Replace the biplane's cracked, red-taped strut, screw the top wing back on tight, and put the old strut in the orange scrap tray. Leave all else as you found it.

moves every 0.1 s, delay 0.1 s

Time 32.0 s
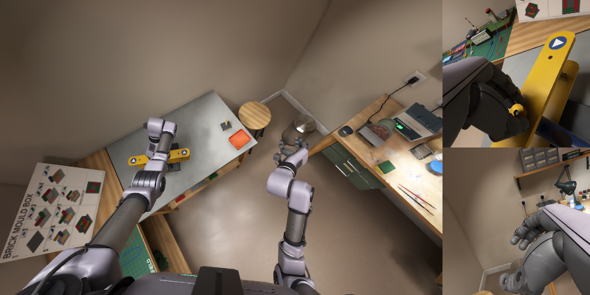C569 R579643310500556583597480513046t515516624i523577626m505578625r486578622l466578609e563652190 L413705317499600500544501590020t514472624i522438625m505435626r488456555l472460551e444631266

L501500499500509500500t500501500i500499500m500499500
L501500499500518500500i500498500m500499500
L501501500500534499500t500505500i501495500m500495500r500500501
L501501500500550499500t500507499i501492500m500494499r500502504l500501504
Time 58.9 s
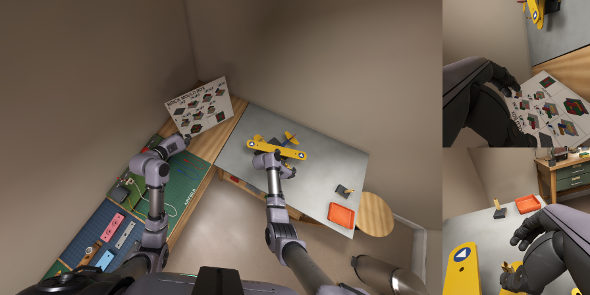C569 R598704301559567545560500420040t515519624i523573626m505574625r487574622l466574609e554646224 L450658322480567572404500473070t515496624i524411626m505411625r489460566l473462559e441649208

R508516505t500504500i499494500m500495500r500495500l501495500
R507514504t500504500i499494500m500495500r500495500l501495500
R504511503t500504500i499494500m500495500r500495500l501495500
R502507503t500504500i499494499m500495500r500495500l501495500
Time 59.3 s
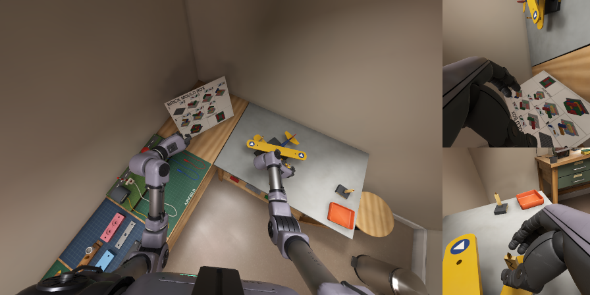C569 R602711303560567545560500420028t515523624i522565626m505568625r487568622l468568609e557644229 L450658322480567572404500473070t515496624i524411626m505411625r489460566l473462559e441649208

R501503501t500504500i499494499m500495500r500494500l501495500
Rt500504500i499495500m500495500r500494500l501495500
Rt500504500i500496500m500495500r501494500l501495500
Rt500504500i500496500m500495500r501494500l501495500
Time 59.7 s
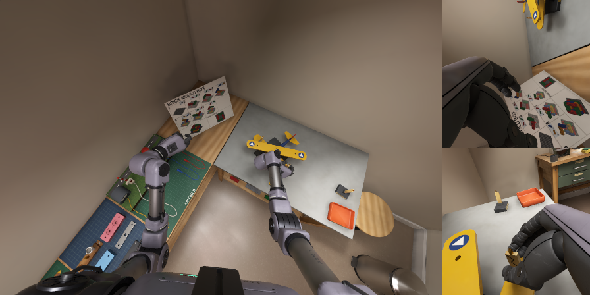C569 R602712303559567545560500420017t515528624i521559625m505561625r488561622l469562609e557644230 L450658322480567572404500473070t515496624i524411626m505411625r489460566l473462559e441649208

Rt500505500i500495500m500495500r501494500l501495500
Rt500505500i500496500m500495500r501494500l501495500
Rt500505500i500495500m500495500r500495500l501494500
Rt500505500m500495500
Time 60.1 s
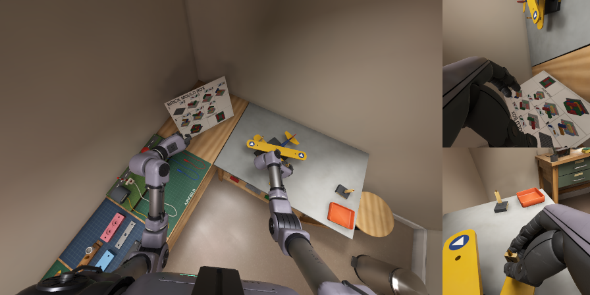C569 R602712303559567545560500420006t515534624i521553625m505555625r489553622l470555610e557644230 L450658322480567572404500473070t515496624i524411626m505411625r489460566l473462559e441649208

Rt500501500i500499500m500499500r500498499l501497500
Rt501510496i500495497m500498498r500497500l501497500
R500496500t502520492i499490495m500496497r500497500
R500491500t503525490i499487494m500494497
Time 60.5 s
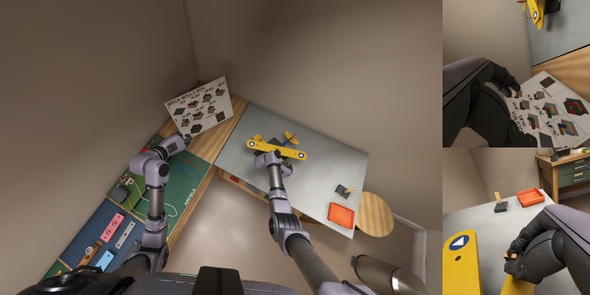C569 R602712303559567545560500420002t515536624i521552625m505554625r489550622l471551610e557644229 L450658322480567572404500473070t515496624i524411626m505411625r489460566l473462559e441649208

R500487500t503523491i499486494m500493497r500495498
R500483501i499485494l500499500
R500472501m500492496
R500460500
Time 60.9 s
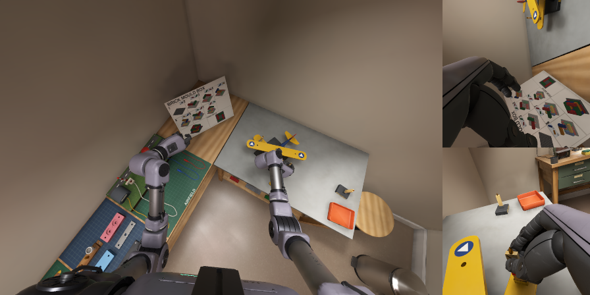C569 R602705303559567545560500420001t515538624i521553626m505554625r489546621l471549610e557646225 L450658322480567572404500473070t515496624i524411626m505411625r489460566l473462559e441649208

R499450500500499500500
R497441501500496500500
R490441502500488501500
R483445502500479501500
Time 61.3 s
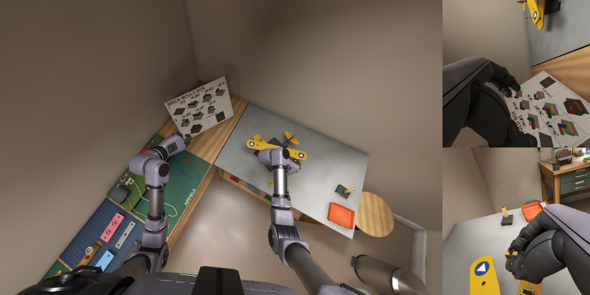C569 R601683304556568547564501423000t515538624i521553626m505554625r489545620l472549610e555648217 L450658322480567572404500473070t515496624i524411626m505411625r489460566l473462559e441649208

R476450503501471500500
R474456505501466498500
R471456506503463495500
R472458506504465492500
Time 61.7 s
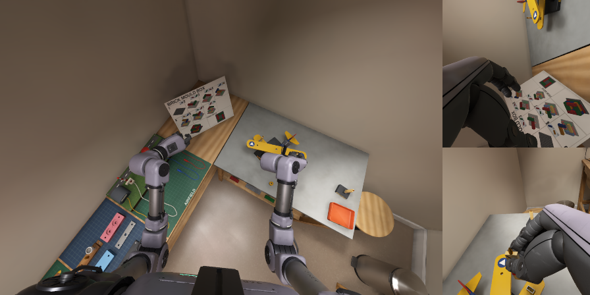C569 R589661306530567567591501458000t515538624i521553626m505553625r489545620l472549610e552649202 L450658322480567572404500473070t515496624i524411626m505411625r489460566l473462559e441649208

R472460505506467488500
R473461506507469487500
R477469504506476489500
R485479504505484492500
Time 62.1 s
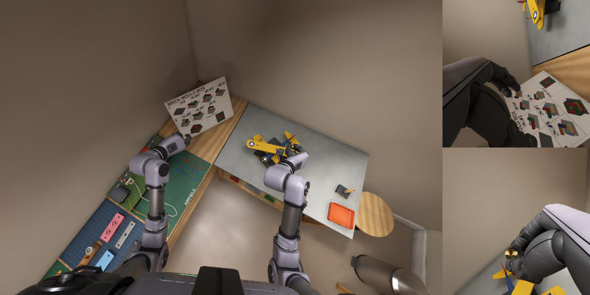C569 R577644309506559580599486502000t515538624i521553626m505553625r489545620l472549610e555649191 L450658322480567572404500473070t515496624i524411626m505411625r489460566l473462559e441649208

R491489502504490495500
hold
hold
hold
